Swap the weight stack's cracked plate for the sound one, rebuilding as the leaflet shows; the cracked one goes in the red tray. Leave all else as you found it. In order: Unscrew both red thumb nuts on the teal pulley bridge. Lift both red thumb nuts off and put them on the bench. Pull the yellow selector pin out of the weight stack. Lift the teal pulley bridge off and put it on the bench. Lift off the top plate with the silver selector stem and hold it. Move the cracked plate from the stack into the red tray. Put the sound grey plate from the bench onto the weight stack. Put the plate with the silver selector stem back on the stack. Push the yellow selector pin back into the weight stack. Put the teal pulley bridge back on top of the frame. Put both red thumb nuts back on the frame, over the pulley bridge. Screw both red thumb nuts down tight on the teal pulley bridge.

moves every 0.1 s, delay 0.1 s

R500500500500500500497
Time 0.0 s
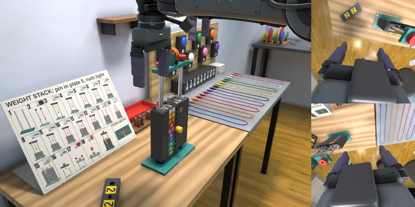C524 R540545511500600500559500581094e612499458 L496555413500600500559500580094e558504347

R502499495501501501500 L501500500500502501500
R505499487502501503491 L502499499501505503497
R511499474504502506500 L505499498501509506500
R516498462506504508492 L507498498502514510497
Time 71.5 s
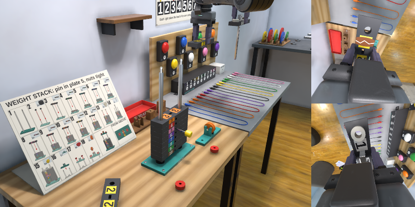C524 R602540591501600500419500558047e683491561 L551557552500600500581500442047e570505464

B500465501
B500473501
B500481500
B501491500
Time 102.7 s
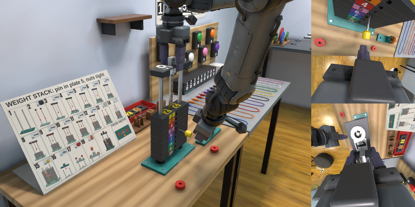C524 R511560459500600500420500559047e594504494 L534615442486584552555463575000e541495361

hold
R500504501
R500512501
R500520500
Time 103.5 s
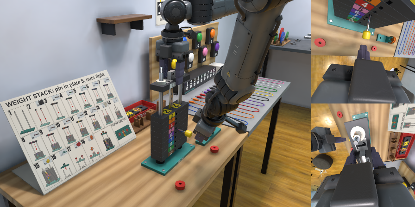C524 R511573459500600500420500559047e595504490 L534615442486584552555463575000e541495361

R500526500
R500524500
R499522501
R499517500
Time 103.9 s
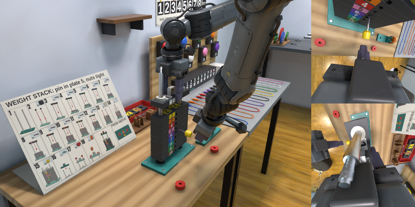C524 R511586459500600500420500560047e593504486 L534615442486584552555463575000e541495361

R499514500501500500515
R500507501e498500496
R500500501e501499496
Re502500499
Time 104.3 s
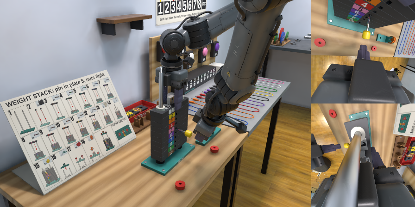C524 R511593459500600501419500559047e591505483 L534615442486584552555463575000e541495361

hold
hold
hold
hold
hold
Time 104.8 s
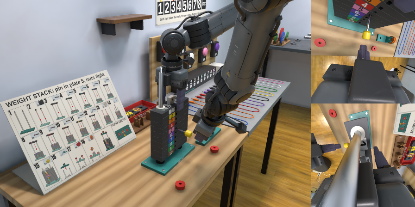C524 R511593459500600501420500559062e591505483 L534615442486584552555463575000e541495361

hold
R500494500 L496500503
R500486499 L491499507
R501480499499500500500 L488498509
R502478499 L489499508
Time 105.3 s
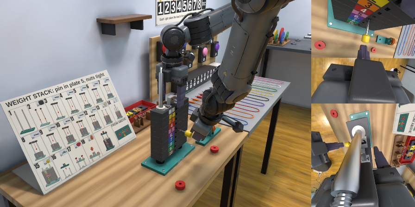C524 R511589459500600500420500559062e592505484 L531614444486584552555463575000e540495362

R504481497 L490499507500499500500
R504485497 L491498507
R503492499 L495499504
hold
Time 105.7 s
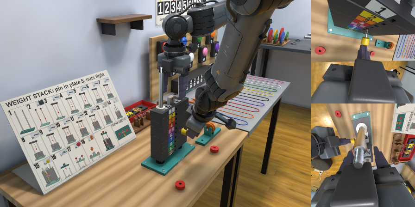C524 R513581458500600500420500559062e595504487 L527614447486584552555463575000e539496363

R500499499
hold
R500500500 L499500501
L496499503
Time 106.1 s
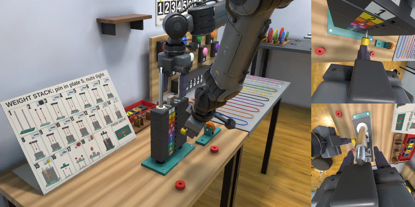C524 R513581458500600500420500559062e595504487 L527614447486584552555463575000e539496363

L492499506
L489499508
L490498508
hold
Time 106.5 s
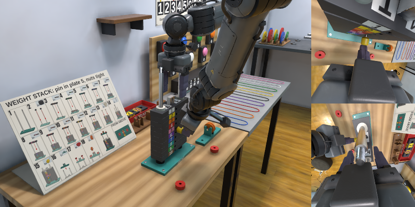C524 R513581458500600500420500559062e595504487 L524613450486584552555463575000e537497364

hold
L504500496
R501500500 L510501490499500500510
R509499496 L512503480495501499508
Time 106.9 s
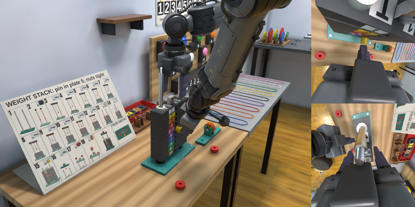C524 R513581458500600500420500559062e595504487 L524613449486584552555463575000e537497364

R520499493 L507506471491502498522
R534500489 L495510463484503496500
R544502489 L485514456477503495537
R545510502 L481515453475504495500
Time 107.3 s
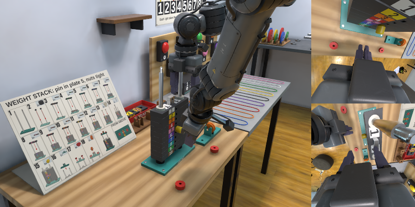C524 R524581454500600500420500559062e601503490 L525617435491593536556475579006e538495360

R540519518 L481515454475504495538e483506501
R532525530 L484518463480503496500
R525529538 L489521476486502497500
R522530542 L495520488492501498500
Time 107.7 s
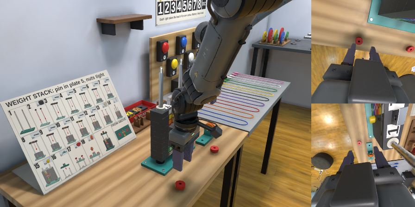C524 R540590463500600500420500559062e615498493 L518624418499600505559497581044e532498360

R522530542 L497516496
R521529541 L499509499
R521529541
R521529541
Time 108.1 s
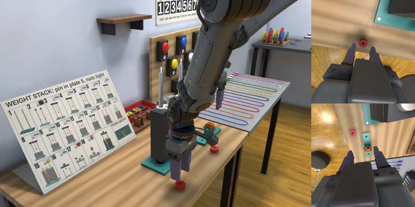C524 R549603481500600500420500559062e621495492 L517630416500600500559500581044e529500366

R520530540501500500497 L500500500
R517532535501500500497
R513534527
R507530515
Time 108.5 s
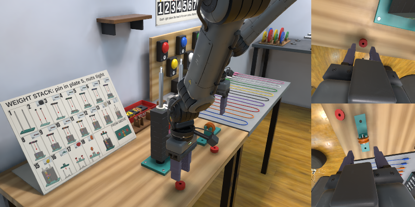C524 R558617497500600500419500559062e620495495 L517630416500600500559500581044e529500366

R503522506500500500497
R501512500
hold
R500500500
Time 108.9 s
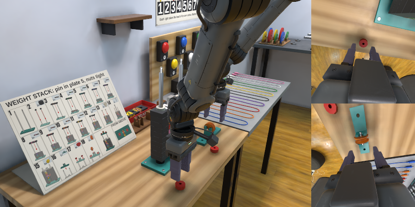C524 R559625500500600500419500559059e613498496 L517630416500600500559500581044e529500366

hold
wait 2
R499509501
R498519501500500501500
R497528500
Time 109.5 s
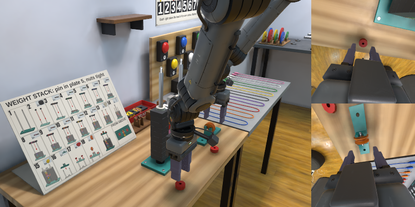C524 R559628500500600500420500559059e612499496 L517630416500600500559500581044e529500366

R500533500
R500528500
R500519500
R501510500
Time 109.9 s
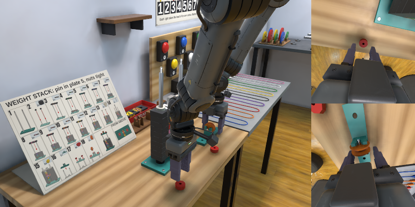C524 R558641500499600500419499559059e598503495 L517630416500600500559500581044e529500366

R500503500
hold
R500500501500500500460
R500500500500500500460
R500500500500500500460
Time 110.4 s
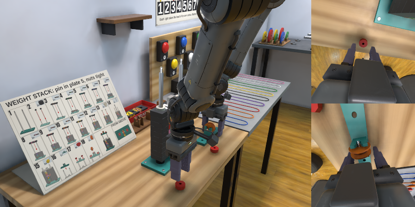C524 R558642501499600500419499559059e593504495 L517630416500600500559500581044e529500366

hold
R500500500500500500460
R500500500500500500460
R500500500500500500490
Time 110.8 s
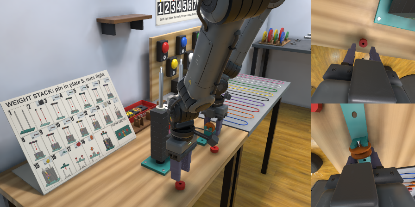C524 R559642501499600500419499559040e593504495 L517630416500600500559500581044e529500366

R500500500500500500490
R500500500500500500490
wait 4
R499491499
R499481499
R500471499e537491499
R498462497
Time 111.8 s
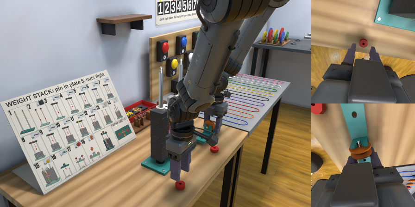C524 R558638500500600500419500559040e599503495 L517630416500600500559500581044e529500366

R493456490
R489454485
R486455480
R485456478
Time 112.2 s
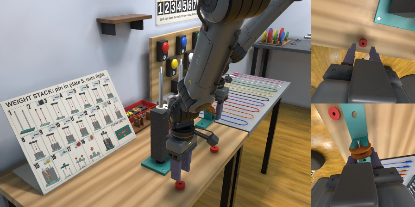C524 R556620496500600500419499559040e616497495 L517630416500600500559500581044e529500366

R484456477
R484455477
R485456478
R485456478
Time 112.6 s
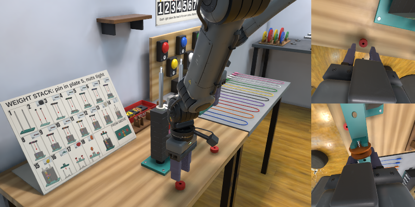C524 R549600487499600500419499559040e623493493 L517630416500600500559500581044e529500366

R484456478
R484455478
R484455478
R484456478
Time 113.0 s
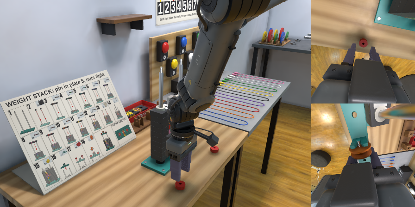C524 R543580477499600500419499559040e625492496 L517630416500600500559500581044e529500366

R484456478
R483456478499500499500
R479460481
R473466484
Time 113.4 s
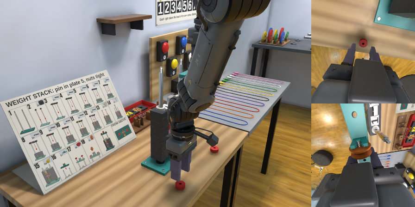C524 R536561468500600500419500559040e618494503 L517630416500600500559500581044e529500366

R466480493
R463493501
R468500504
R477501504
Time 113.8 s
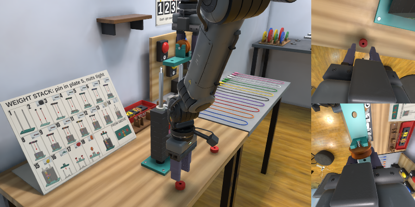C524 R522552464501600500419501559040e606501497 L517630416500600500559500581044e529500366

R488500503
hold
hold
hold
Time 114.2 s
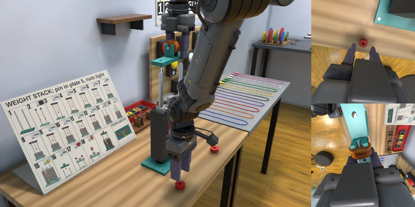C524 R516552465501600500419501559040e601502494 L517630416500600500559500581044e529500366

R501501501500500501500
R502502501
R501504501
R500505500
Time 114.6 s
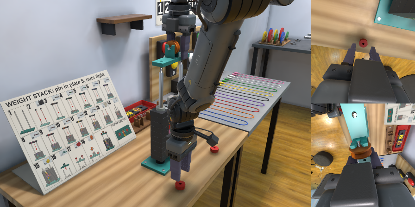C524 R516553466500600500419500559040e602502495 L517630416500600500559500581044e529500366

R500505500
R500505500
R500503500
hold
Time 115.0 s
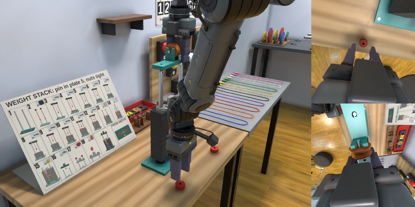C524 R516555465500600500419500559040e602502494 L517630416500600500559500581044e529500366

hold
R500502500
R500505500
R500506500
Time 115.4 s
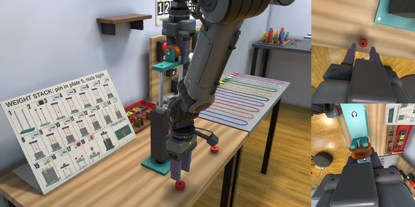C524 R516557465500600500419500559040e602502494 L517630416500600500559500581044e529500366

R500507500500500500514
hold
hold
hold
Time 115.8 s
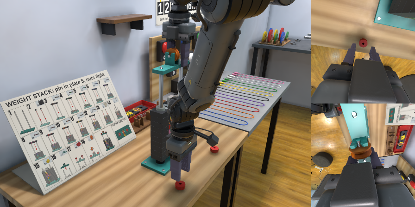C524 R516559465500600500419500559040e602502494 L517630416500600500559500581044e529500366

hold
hold
hold
hold
R500491500
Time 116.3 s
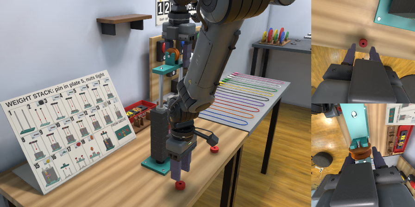C524 R516559465500600500419500559054e602502494 L517630416500600500559500581044e529500366

R503482499
R516482498
R532489497
R546501498
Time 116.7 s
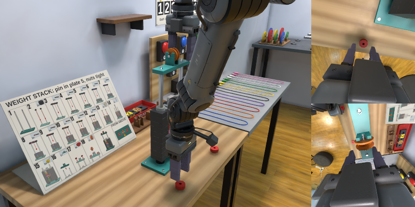C524 R521553465499600500419499559054e604501496 L517630416500600500559500581044e529500366

R548514498500498500500
R539530499500494500500
R526544500500492500497
R518552501500491500500
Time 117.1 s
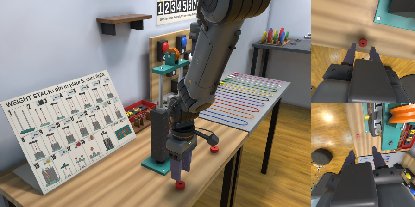C524 R539562464499600500416499555054e617494507 L517630416500600500559500581044e529500366

R514554501500490500500e502500495
R513554502500490500500e499503493
R513553500499490500496e494504497
R513553502500490500500e489505500
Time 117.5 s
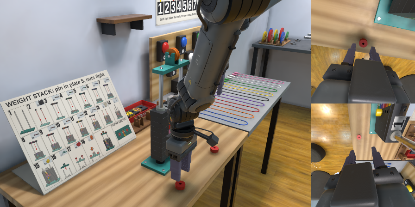C524 R546586465500600500409500542047e618494505 L517630416500600500559500581044e529500366

R513553502500490501500
R513554501500491501500
R512553502500491500497
R509550501500493500500
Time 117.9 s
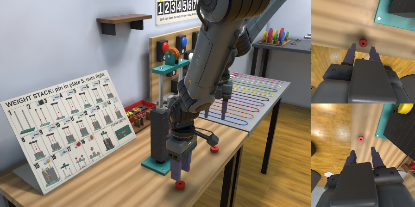C524 R552610466500600500404499528044e612497504 L517630416500600500559500581044e529500366

R506546501500495500500
R503536501
R501525500
R501513500
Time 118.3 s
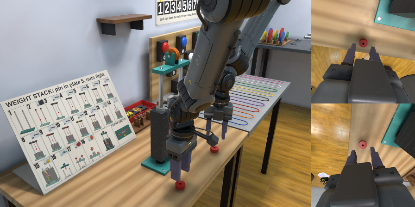C524 R554628466500600500402499522044e601502498 L517630416500600500559500581044e529500366

hold
hold
hold
R500506499 L500506500
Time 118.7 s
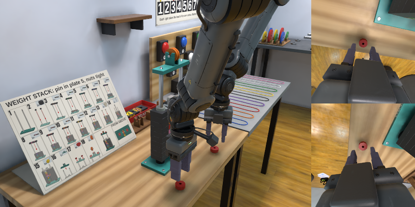C524 R554630466500600500402500522044e599502496 L517630416500600500559500581044e529500366

R500513499499500500500 L501513500
R499517500 L500518501
R500519500 L500520500
R500518499 L500518500
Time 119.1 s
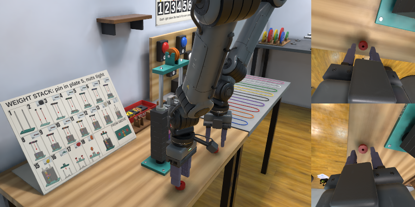C524 R554636466500600500402500522044e594504494 L517636416500600500559500581044e527502371

R500514500 L500514499
R501507500 L500507500
hold
R500500500
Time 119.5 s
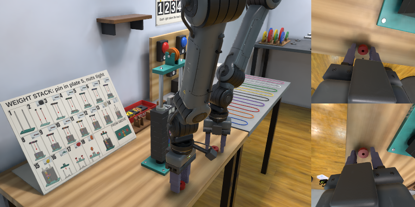C524 R554641466500600500402500522044e587505489 L517641416500600500559500581044e523503379

R499500500500499500460 L500500500500500499460
R499500500500499500460 L500500500500500499460
R500500500500500500460 L500500500500500500460
hold
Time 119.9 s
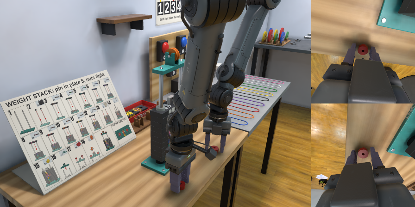C524 R554641466500600500402500521044e587505489 L517641416501600500559499581044e523503379

R500500500500500500460
hold
hold
L500500500500500500463
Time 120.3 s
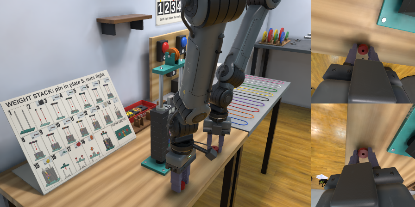C524 R554641466500600500402500521030e587505489 L517641416500600500559500581031e523503379

hold
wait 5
R500490500 L500491500
R500479500 L500481500
R501468501500497499500 L501470500499499500500
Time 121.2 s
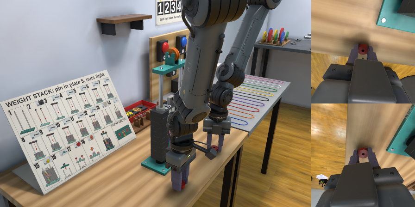C524 R553639466499600500402500521030e589505490 L517639416500600500559500581030e524503377

R498459500500493500500 L499461503500497500500
R493452501500485500500 L497455506500494500500
R491449501500478500500 L495451508500491501500
R489447502500474500500 L495449511500489501500e513487475
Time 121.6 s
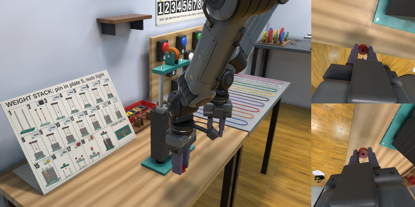C524 R552622466500600500400500509030e602501502 L517623417501600500555500583030e532498362

R489447502500473499500 L495449511500488500500
R487447502500472499500 L495449511500488500500
R487447502500472500500 L495449511499489500500
R488447501500472500500 L495449511499489500500
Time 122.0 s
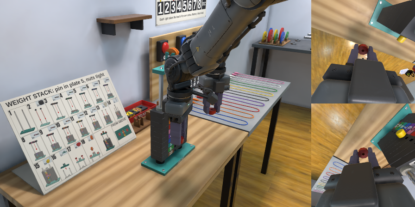C524 R547598466500600500405500469030e606496516 L514600422500600500540500592030e537493353

R488447501500472499500 L494450511500488500500
R488448500500473499500e518504473 L494451511500489501500
R488451501500474500500e524508449 L495453511499490501500
R489456502501476500500e525508430 L497457510499490500500
